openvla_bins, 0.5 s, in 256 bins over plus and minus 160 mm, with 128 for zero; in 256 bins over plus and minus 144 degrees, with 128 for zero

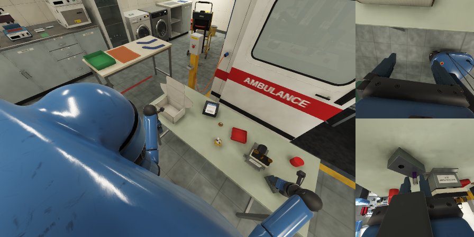R 574 358 693, 22 14 97, -91 -34 25, 26. L -156 62 874, 1 47 88, 66 66 -36, 94. Base. Camera 827, 0 -60 -80

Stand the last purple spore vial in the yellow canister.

128 127 129 128 128 128 27 128 128 128 128 128 128 255 128 128 128
